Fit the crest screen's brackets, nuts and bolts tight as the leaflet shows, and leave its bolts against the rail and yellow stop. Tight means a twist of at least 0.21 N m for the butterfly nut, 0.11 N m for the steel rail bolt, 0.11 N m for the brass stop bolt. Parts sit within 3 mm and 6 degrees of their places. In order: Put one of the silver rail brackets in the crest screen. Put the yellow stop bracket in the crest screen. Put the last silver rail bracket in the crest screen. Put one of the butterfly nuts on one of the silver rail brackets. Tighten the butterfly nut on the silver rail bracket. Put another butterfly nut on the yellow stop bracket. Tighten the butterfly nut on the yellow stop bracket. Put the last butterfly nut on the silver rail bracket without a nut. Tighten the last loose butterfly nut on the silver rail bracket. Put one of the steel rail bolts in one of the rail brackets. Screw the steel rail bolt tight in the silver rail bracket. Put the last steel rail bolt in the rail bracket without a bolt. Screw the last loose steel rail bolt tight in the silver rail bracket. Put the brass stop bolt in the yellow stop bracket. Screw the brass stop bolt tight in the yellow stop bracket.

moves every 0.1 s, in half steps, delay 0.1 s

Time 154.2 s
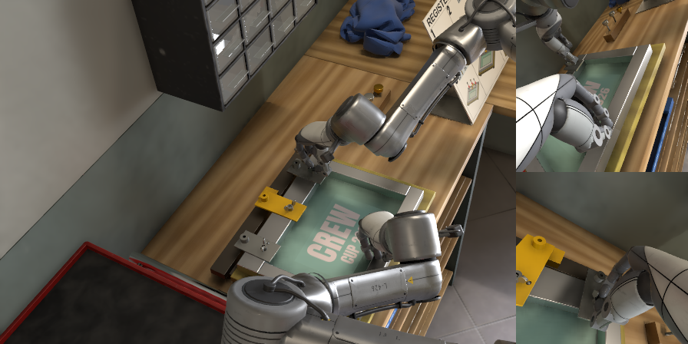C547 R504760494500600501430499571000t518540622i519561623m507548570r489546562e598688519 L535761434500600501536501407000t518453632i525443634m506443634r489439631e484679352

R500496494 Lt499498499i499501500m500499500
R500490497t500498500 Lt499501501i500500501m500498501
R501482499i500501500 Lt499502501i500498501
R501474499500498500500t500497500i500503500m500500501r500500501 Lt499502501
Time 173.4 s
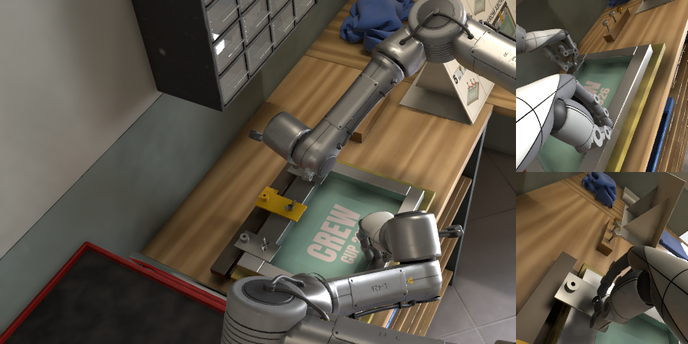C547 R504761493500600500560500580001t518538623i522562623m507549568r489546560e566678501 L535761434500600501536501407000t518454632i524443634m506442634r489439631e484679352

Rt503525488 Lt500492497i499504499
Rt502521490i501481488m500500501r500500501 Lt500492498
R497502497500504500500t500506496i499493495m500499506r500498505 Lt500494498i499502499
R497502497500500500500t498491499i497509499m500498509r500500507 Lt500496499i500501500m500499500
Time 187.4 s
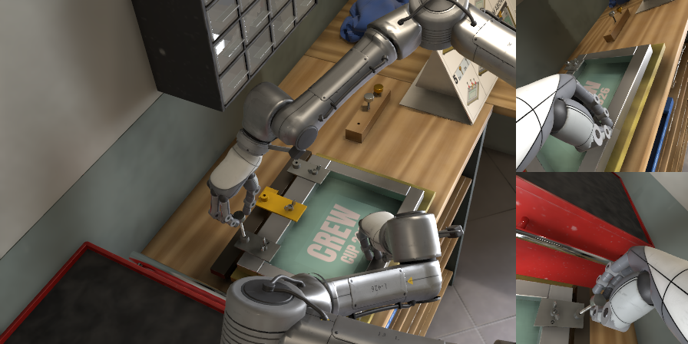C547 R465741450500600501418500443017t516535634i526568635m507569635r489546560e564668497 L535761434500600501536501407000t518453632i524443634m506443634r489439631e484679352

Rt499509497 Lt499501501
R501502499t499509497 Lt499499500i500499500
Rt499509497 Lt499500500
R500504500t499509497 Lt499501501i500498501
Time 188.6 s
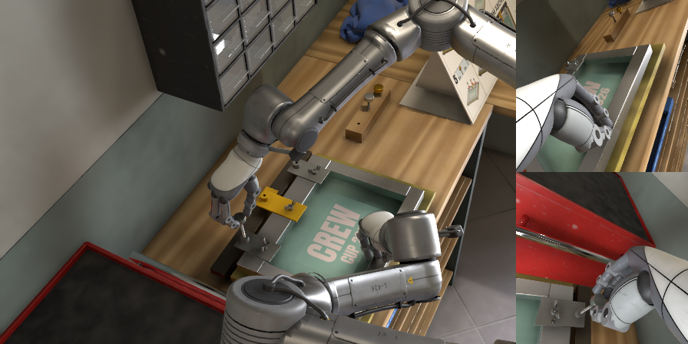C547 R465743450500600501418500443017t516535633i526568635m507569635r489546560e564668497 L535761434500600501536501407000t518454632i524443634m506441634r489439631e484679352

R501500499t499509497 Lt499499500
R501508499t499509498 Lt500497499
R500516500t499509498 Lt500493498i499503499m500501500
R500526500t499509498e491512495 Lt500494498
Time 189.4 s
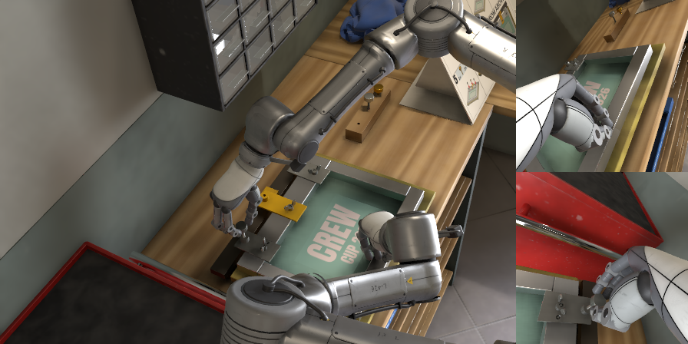C547 R465752450500600501418500443017t516535633i526568635m507569635r489546560e562673497 L535761434500600501536501407000t518454633i524444634m506442634r489439631e484679352

R500518500t499509497 Lt499501500i500499500m500499501
R500510500t499509497 Lt499502501i500498501m500498501
R500506500500502500500t499510498m500496499 Lt499503501
R500504500500512500500t499511498 Lt499502501
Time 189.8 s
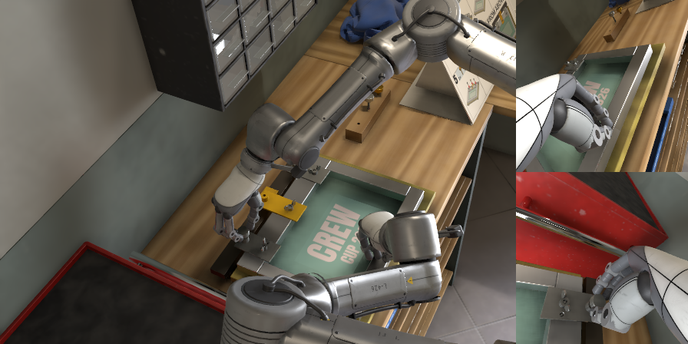C547 R465754450500600500418500443017t516533633i526567635m507567634r489546560e562674497 L535761434500600501536501407000t518454632i524443634m506442634r489439631e484679352

R500504500500526500500t499511497i499498500 Li500499501m500499501
R500504500500544500500t499511497e503500503
R500504500500560500500t499511497 Li501498501
R500504500500570500500t499511497i499497499 Lt499503501i501497501m500498501
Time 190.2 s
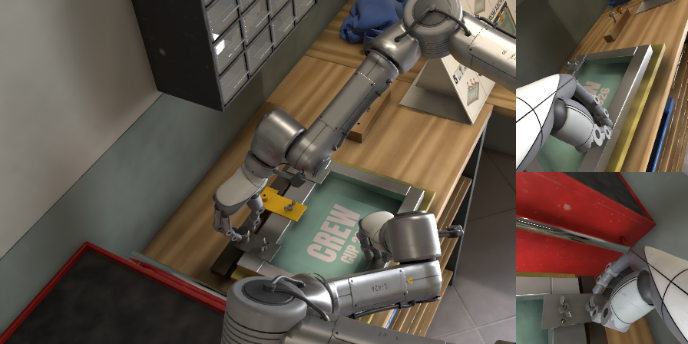C547 R465754450500600500404501470017t516534634i526567635m507568634r489546560e563674497 L535761434500600501536501407000t518454633i524444634m506442634r489439631e484679352

R500504500500584500500t499511497 Lt499504501
R500504500499596501500t499510497
R499504499501600501500t499510497e460522461
R499504499503600500500t499510497 Lt499501501i500498501m500499501
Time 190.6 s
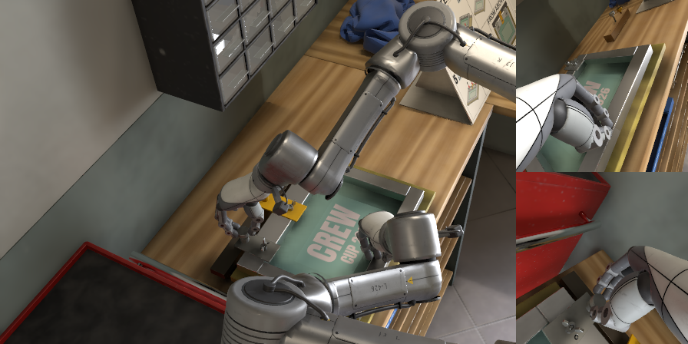C547 R465754450500600499407500536017t516534634i525567635m507568634r489546560e558680494 L535761434500600501536501407000t518454632i524444634m506442634r489439631e484679352

R499502499503598500500t499511497e442508432 Lt500498500i500499500
R500502500503600500500t499511497 Lt500498499i500501500
R500502500501600499500t499511497e443518420 Lt499499500i500500501
R499502501501600499500t499511497 Lt499500500
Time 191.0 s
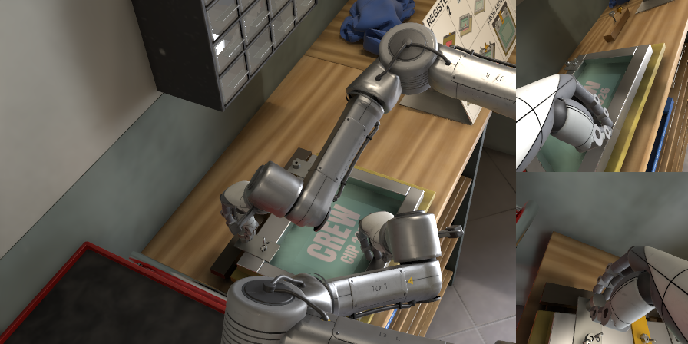C547 R465754450500600499455501589017t516534634i525567635m507568634r489546560e547682480 L535761434500600501536501407000t518454632i524444634m506442634r489439631e484679352

R500502500503600500500t499511497e450522409 Lm500499500
R501502501503600497500t499511497 Lt499501500i500498500
R501504501503598497500t499511497e456510396 Lt499502501m500498501
R503504500501594499500t499511497e461494387 Li500497501e500514503
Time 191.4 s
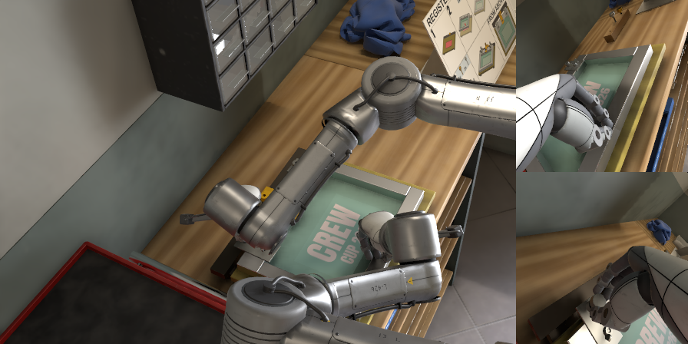C547 R465755450500600499526501597017t516534634i525567635m507567634r489546560e538686461 L535761434500600501536501407000t518454632i524443634m506441634r489439631e484679352

R503500500503578500500t499511497 Lt499500501i500499501m500500501
R501500501501562499500t499511497e481524410 Lt500496499i500502500m500501500
R501502501501554499500t499510497i500496499 Lt500497499
R503500500501540501500t499510497 Lt499500500i501500500m501500500
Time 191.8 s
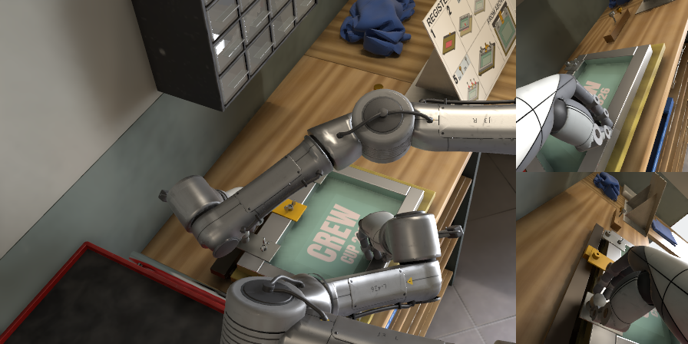C547 R465755450500600500570500572017t516534634i525568635m507568635r489546560e533688441 L535761434500600501536501407000t518454633i524443634m506442634r489439631e484679352

R504502501500520500500t498510497 Lt499501500i500499500m500499500
Rt498509497 Lt499502501i500498501m500498501
Rt498509497 Lt499503501
Rt498509498 Lt499501501i500499501m500499501
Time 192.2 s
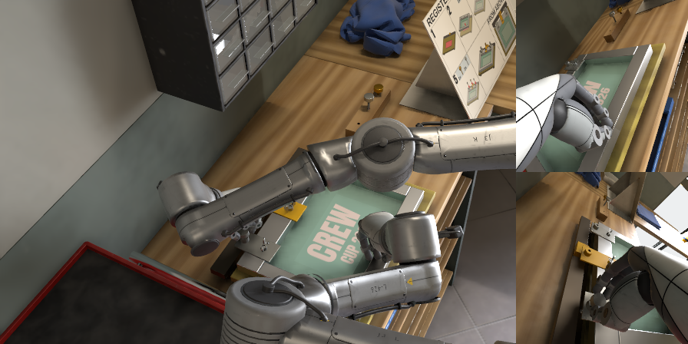C547 R465755450500600500576500565017t516535633i526568635m507568635r489546560e532692435 L535761434500600501536501407000t518454633i524443634m506442634r489439631e484679352

R504502501500496500500t499505499i499498499m500498499 Lt499501500
R504500501500492500500t500501500i500501500m500500501 Lt499502501
R503500503500474500500t500499500m500501500 Lt499503501
R503500503500448500500e512454580 Lt499503501i500498501m500498501e500514500
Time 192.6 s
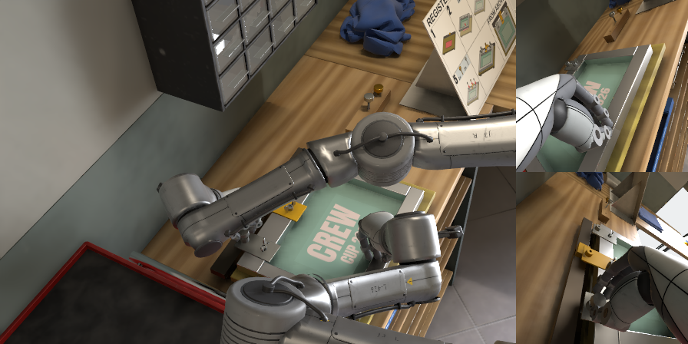C547 R465755450500600500573500569019t516534634i526569635m507569635r489546560e533691437 L535761434500600501536501407000t518454633i524443634m506442634r489439631e484679352

R506500503499432501500t500499500i500501500m500501499 Lt499504501i500497501
R506500503497418500500t500499500
R503496503499406499500t500499500i500502500m500502500
R501498501500400500500m500501500e534454582 Lt499501501i500499501m500499501
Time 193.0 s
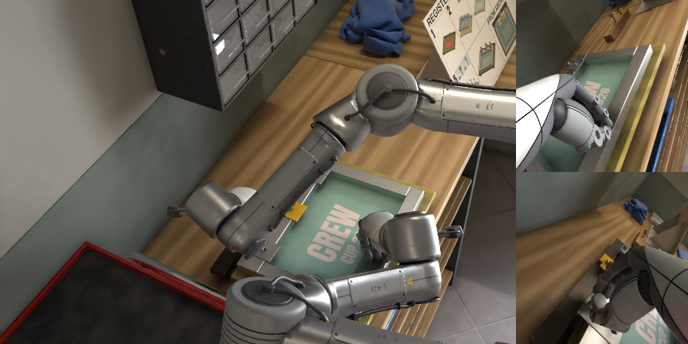C547 R465755450501600501517499599023t515532634i526571635m507571635r489546560e538678460 L535761434500600501536501407000t518454632i524443634m506442634r489439631e484679352

R501498501499398501500t500500499 Lt500498499i500501500
R501498501497396500500 Lt500497499m501500500
R501500501497396500500e550478582 Lt500499500i500499500m500499500
R500498500497396500500
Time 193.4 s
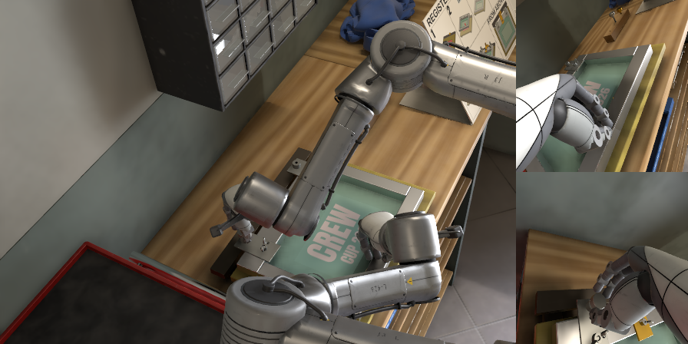C547 R465755450501600501444500583024t515531633i526571635m507571635r489546560e547670477 L535761434500600501536501407000t518454632i524443634m507442634r489439631e484679352

R501498501499396501500 Lt500498499i500501500
R500498503499396501500r500499503e555500571 Lt500497499m500501500
R500498503497396500500t500499501r500498506 Lt500496499
R499496501496400502500t500498501m500501501r500497507e535488536 Lt500493498i499503499
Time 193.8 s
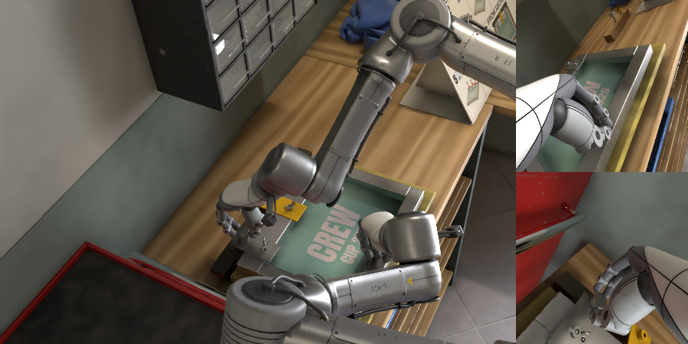C547 R466755450501600501402501520024t515531633i526571635m507571635r489545563e558668491 L535761434500600501536501407000t518454632i524444634m506442634r489439631e484679352

R500498503496406502500i500501500r500498507 Lt500493498
R499498501497416500500 Lt500495498i500502499
R495496503499436501500e487460470 Lt500497499i500501500m500499500
R493492502499450504500e496506496 Lt500498500
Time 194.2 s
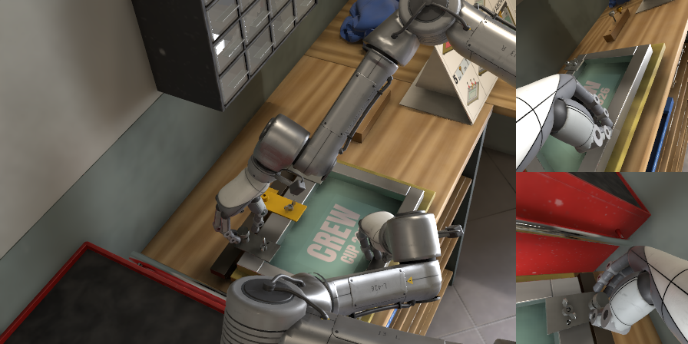C547 R465755450501600501408501460026t515530634i526572635m507572636r489543570e559660490 L535761434500600501536501407000t518454632i524443634m506443634r489439631e484679352

R499496499499454501500r500500501e507562528 Lt500497499
R503500500499456499500e509588535 Lt500496499
R503500503499472499500 Lt500497499
Lt500497499
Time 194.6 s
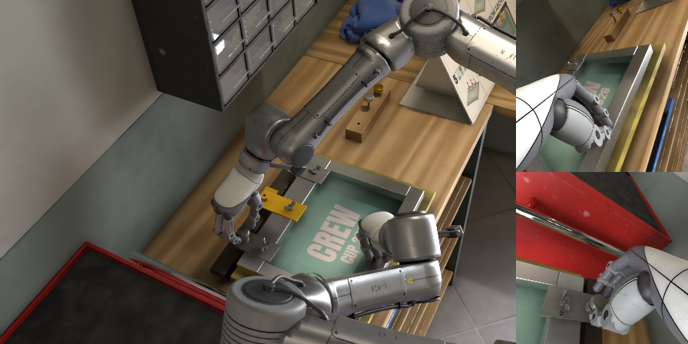C547 R465755450500600500424500435027t515529634i526572635m507572636r489543571e560672495 L535761434500600501536501407000t518454632i524444634m506442634r489439631e484678352

Lt500497499
Lt500498499
Rt500501500i499499500m500498500r500500501 Lt500497499
R501500499500502500500t501504500i499496500m500494499 Lt500496499
R501500499500508500500 Lt500493498i500502499m500501500
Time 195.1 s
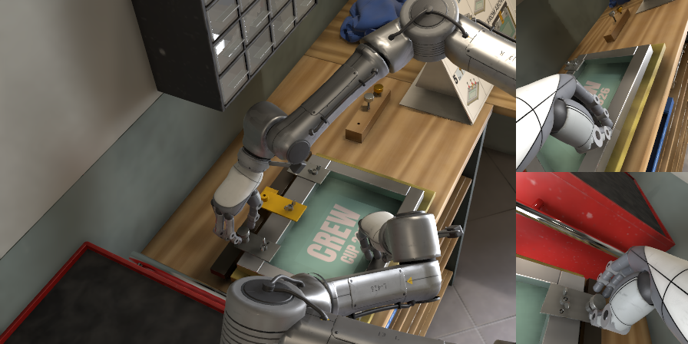C547 R465755450500600500424500435026t515530634i526572635m507572636r489543571e560673495 L535761434500600501536501407000t518455632i524444634m506442634r489439631e484679352

R501500499500516500500t501504500i500496500m500496500 Lt500492498i499503499
R500500500500524500500t500501500i501500500m500499500 Lt500492498
R500498500503538500500t500505498i500499499m500498499r500501498e495464485 Lt500494498
R501500499501548499500t501509497i499498499m500496498r500500497e501490499 Lt500496498i500502499
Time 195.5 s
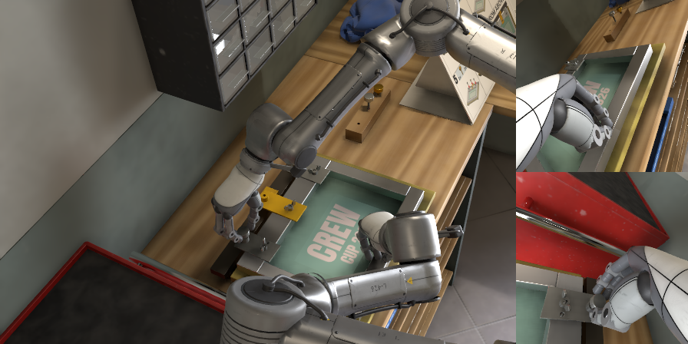C547 R465755450500600500417500444020t515532634i526568635m507568636r489543572e560668494 L535761434500600501536501407000t518454632i524443634m506443634r489439631e484678352

R503500497500552500500t500507498m500498499r500500497e510532519 Lt499499500i500501500m500499501
R501502499499558501500t500507499m500496499r500500497 Lt499500501i500500501
R501502499500576503500t500508498i500497499m500495498r500500497 Lt500498500i500501501
R501500499501596501500t500510497i500496499r500500497 Lt500498499i500501500
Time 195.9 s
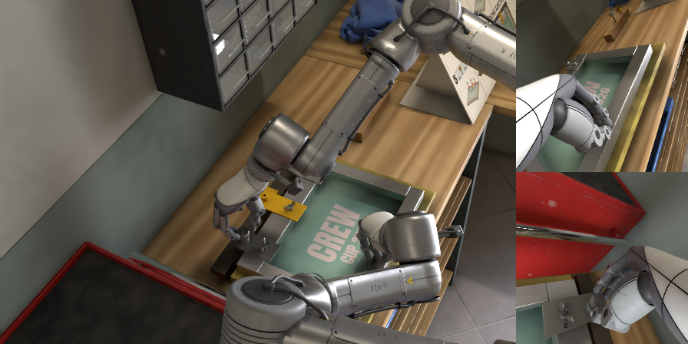C547 R465755450501600500401501486018t516533634i525568635m507568635r489543568e561673496 L535761434500600501536501407000t518454633i524444634m506443634r489439631e484678352

R499500499501608501500t500511497i500495499m499494497r500500497e460526461 Lt499500500i500499500
R499500499501610501500t500512496i499494498m499493497r500501497 Lt499501500i500498500m500498500
R499500499501608501500t500513497i499495499r500501497e441514431 Lt499502501m500498501
R499500499501608499500t500514496i499495499m500493498r500501497 Li500498501
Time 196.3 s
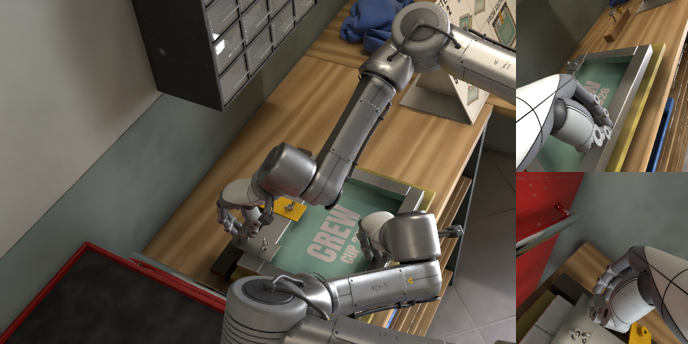C547 R465755450500600499420500560017t516534633i525567635m506567634r489544564e552677486 L535761434500600501536501407000t518454632i524443634m506442634r489439631e484678352

R500500500503610497500t500514496m500494498e438514407 Lt499499500i500500501m500499501
R501500499503610497500t501514496r500501498e439512397 Lt500495499i500502500m500501500
R500500500503608497500t500514496r500502499 Lt500496499m501500500
R500500500501608499500t500514496e452536398 Lt500498499i500501500
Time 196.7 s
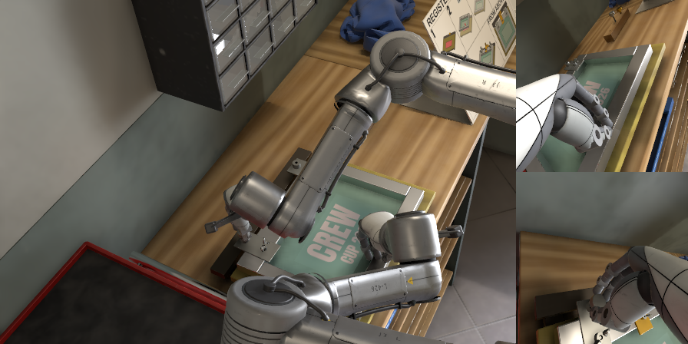C547 R465754450499600499489501599017t516533634i525567635m507566635r489545561e541680468 L535761434500600501536501407000t518454633i524443634m506442634r489439631e484678352

R503502500501608499500t500514496e458534388 Lt499500500i500499500m500499500
R503502500501600499500t500514496e462530380 Lt499502501i500498501m500498501
R501500499500564497500t500514496 Lt499502501
R503500500500524497500t500514496i499495498 Lt499500500i500500501
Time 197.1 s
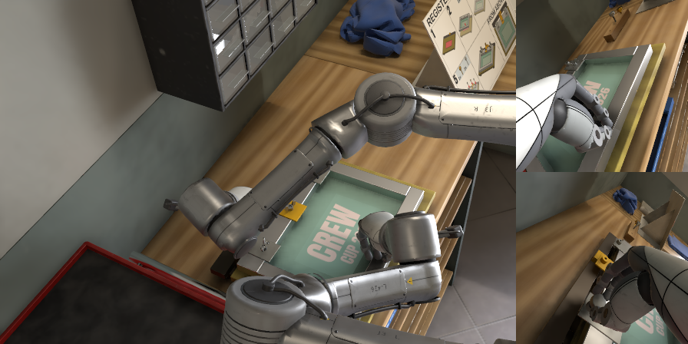C547 R465754450499600500554500584017t516534634i525567635m506566635r489547561e535685451 L535761434500600501536501407000t518454632i524443634m507442634r489439631e484678352

Rt500512496i499494498m500493497 Lt499501500
R504500501500500500500t500512496 Lt499502501i500498501
Rt499508498i499496499m500495498 Lt499502501
Rt499508498
